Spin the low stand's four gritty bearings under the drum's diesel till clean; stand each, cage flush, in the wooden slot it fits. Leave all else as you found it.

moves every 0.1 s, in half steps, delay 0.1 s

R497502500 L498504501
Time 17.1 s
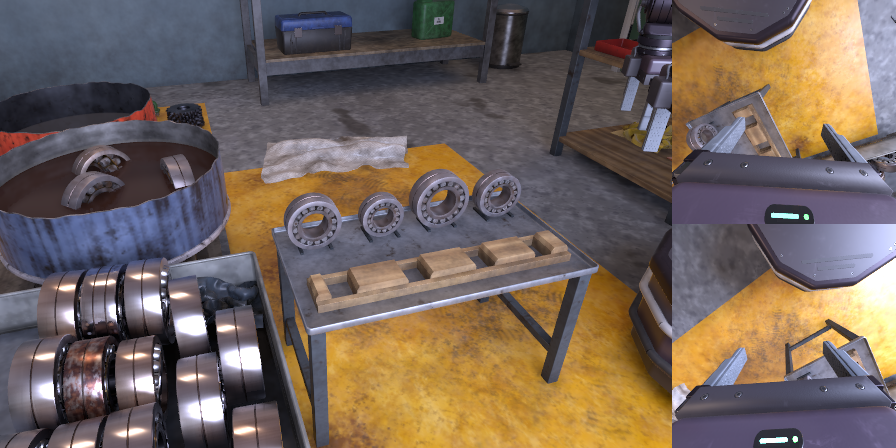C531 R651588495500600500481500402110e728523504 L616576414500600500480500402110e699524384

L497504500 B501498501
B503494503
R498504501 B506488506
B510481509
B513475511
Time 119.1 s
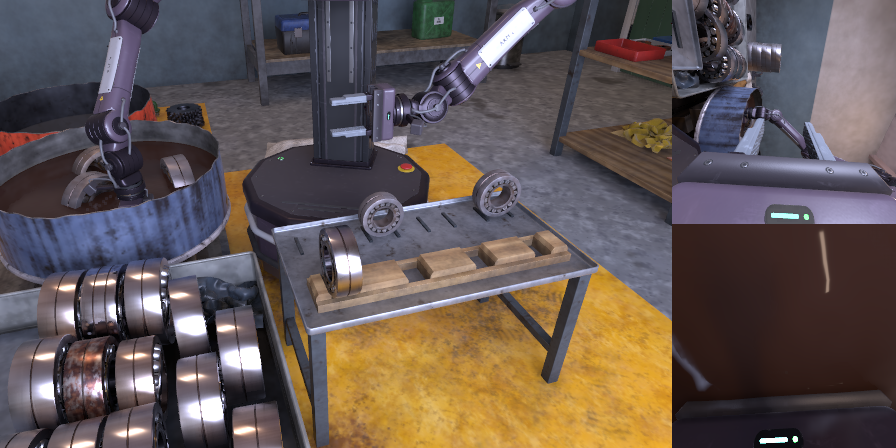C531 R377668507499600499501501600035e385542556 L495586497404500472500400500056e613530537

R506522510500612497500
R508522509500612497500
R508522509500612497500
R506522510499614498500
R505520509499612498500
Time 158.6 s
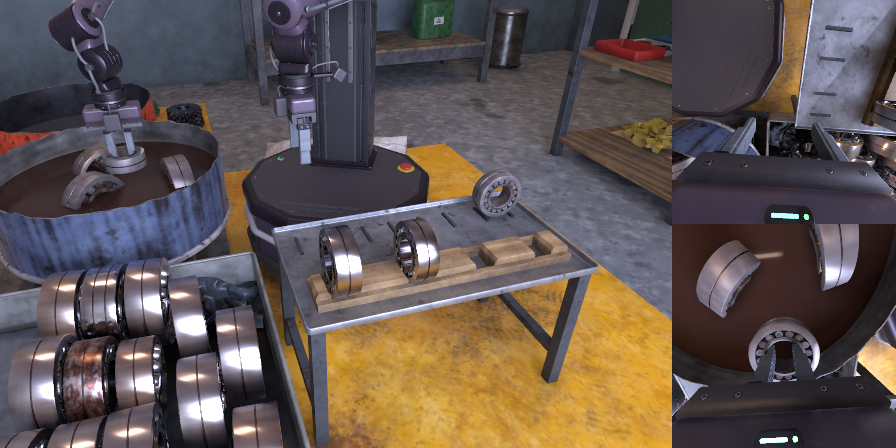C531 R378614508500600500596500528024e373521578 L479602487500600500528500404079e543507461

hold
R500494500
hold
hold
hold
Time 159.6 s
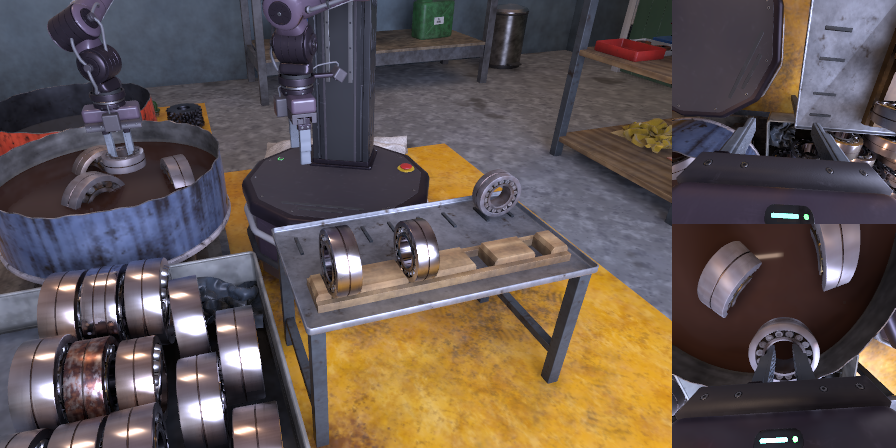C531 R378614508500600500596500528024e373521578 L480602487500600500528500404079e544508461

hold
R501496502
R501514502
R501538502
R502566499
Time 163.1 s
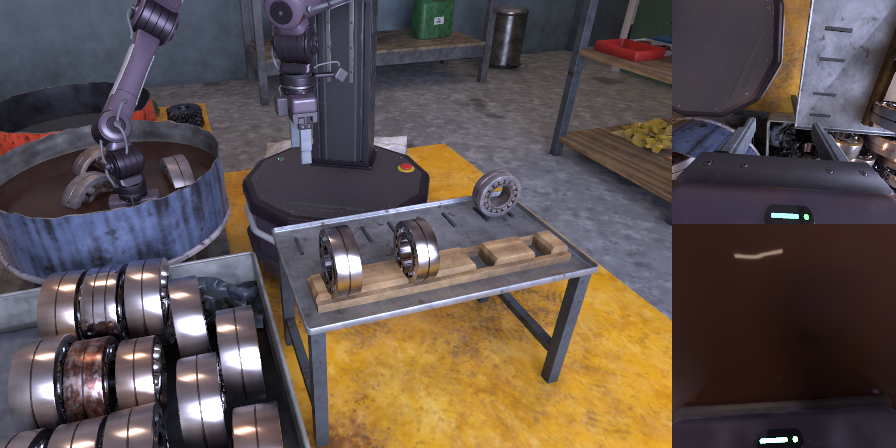C531 R378669508499600500596501528024e392549563 L480602487500600500528500404079e543508461

hold
hold
hold
hold
R501524502502546499500
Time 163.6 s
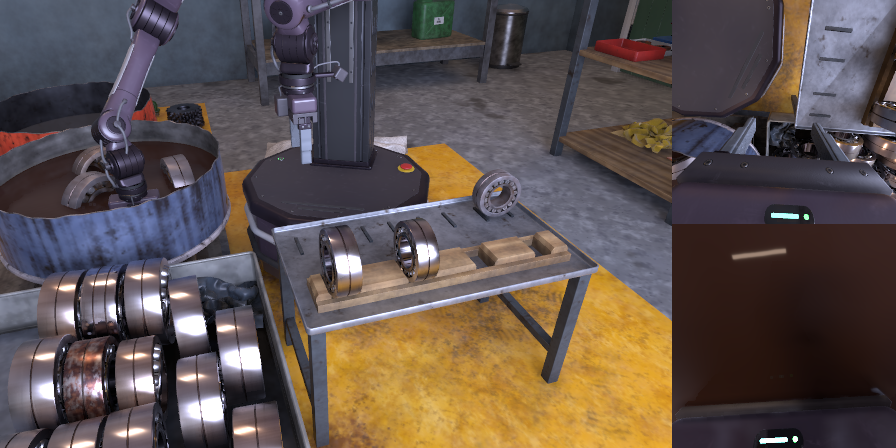C531 R378669508499600500596501528024e392549563 L480601487500600500528500404079e543508461

R501524502502592499500
R504524505499608498500
R507524508499610498500
R507524508499610498500
R508524506499610498500
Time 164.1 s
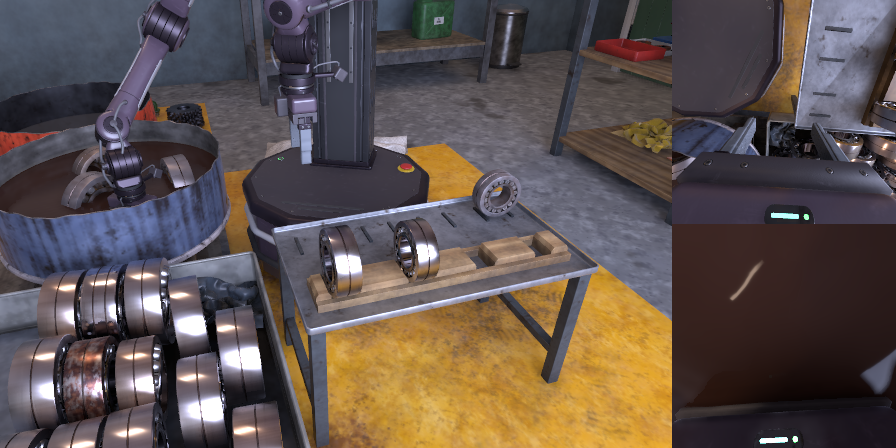C531 R377669507499600500586501448024e401555566 L480601487500600500528500404079e543508461

R508524506499612498500
R508524506499612498500
R508524506499610498500
R510524505499596498500
R510524505499518498500
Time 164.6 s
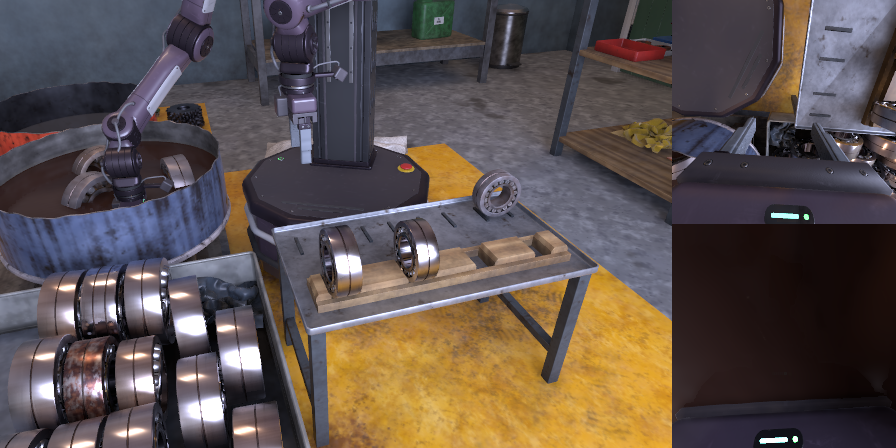C531 R377669507500600500510500401024e412560567 L480601487500600500528500404079e543507461

R510522505499436498500e465486499
R510522505499398498500
R508522506499390498500
R508522506499386498500
R508522506500386497500
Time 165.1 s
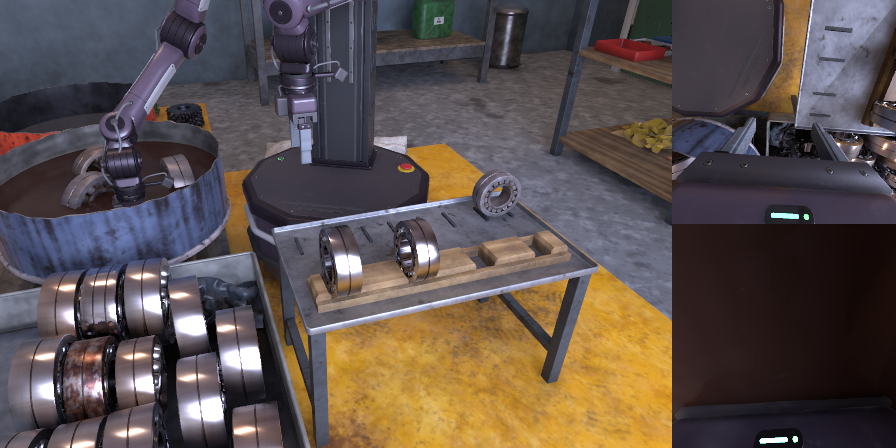C531 R377669507499600500562501421024e402556566 L480601487500600500528500404079e543507461

R509522508500388497500
R508522509500388497500
R508522509502386499500
R508522509502386499500
R508522509502388499500
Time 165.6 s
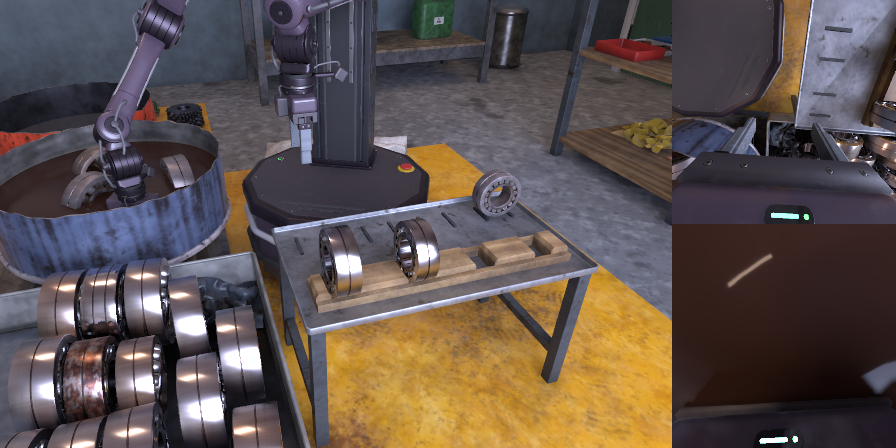C531 R378669507499600499599501514024e392549562 L480601487500600500528500404079e543507461

R505522509502388499500
R505522509503388500500
R505522509503388500500
R505522509503386500500
R505522509503386500500
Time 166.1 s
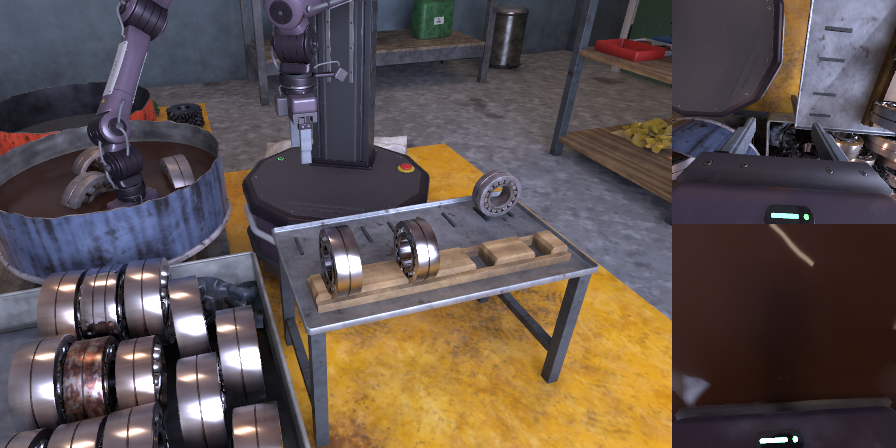C531 R378669507500600499538501592024e386544557 L480601487500600500528500404079e543507461

R505522509501388502500
R505522509501388502500
R504522510501386502500
R504522510501386502500
R504522510500386503500
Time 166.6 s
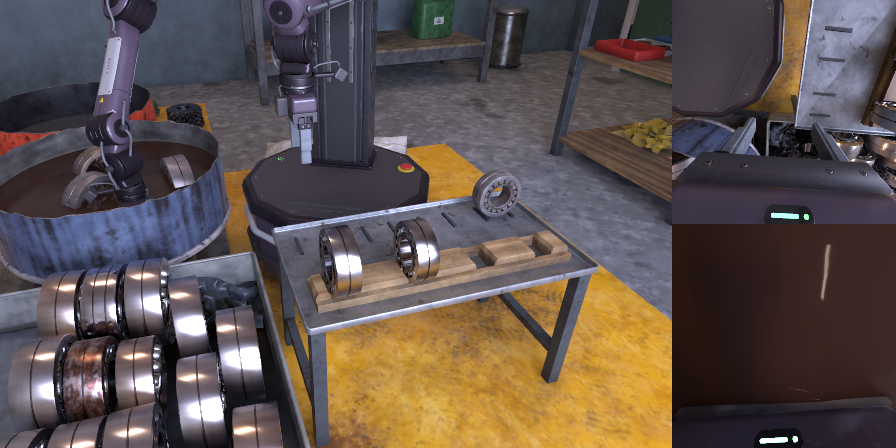C531 R378669507501600499448501585024e383540552 L480601487500600500528500404079e543507461

R504522510500388503500
R501522510500388503500
R501522510500394503500
R501522510500432503500
hold
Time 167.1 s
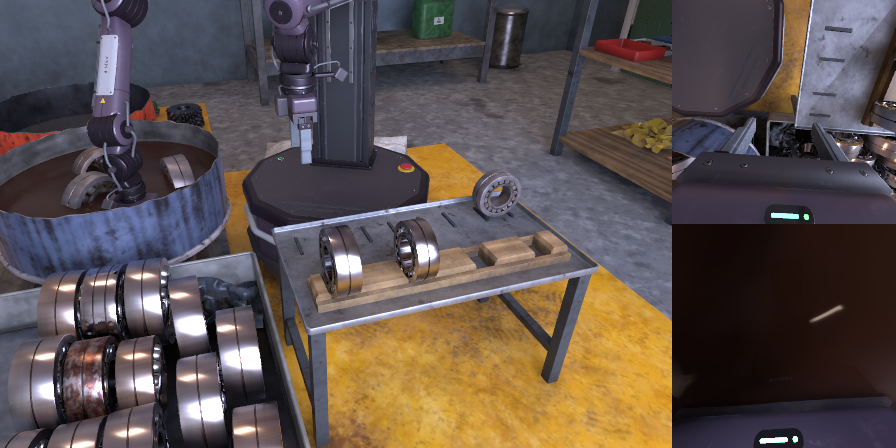C531 R378669507501600500400501500024e380536545 L480601487500600500528500404079e543507461

R501522513500494503500
hold
hold
R501522513500544503500
R501522513500590503500
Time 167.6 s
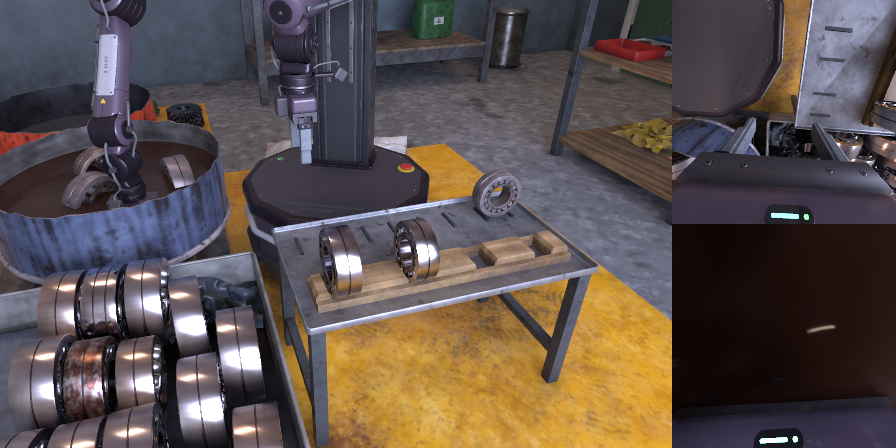C531 R378669507501600500400501493024e380536546 L480601487500600500528500404079e543507461

R502522511501610502500
R501522510501612502500
R501522510501612502500
R501522510501612502500
R501522510501612502500
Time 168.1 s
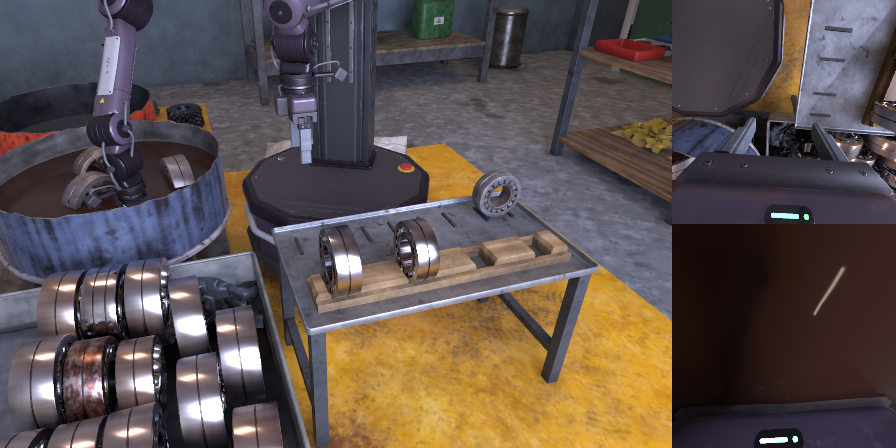C531 R378669507501600499441501581024e383540552 L480601487500600500528500404079e543507461

R501522510501614502500
R501522510503614500500
R501522513503614500500
R501522513502612499500
R503522513502612499500
